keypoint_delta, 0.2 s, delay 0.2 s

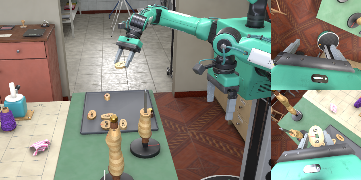R -67 534 1379, -38 77 -52, -81 -1 58, 52. L 256 487 880, 0 100 0, -26 0 97, 110. Base. Camera 1714, 0 44 90, 100 1 0

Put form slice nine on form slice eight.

R534511413555499505566499441 L500500500 B500500500
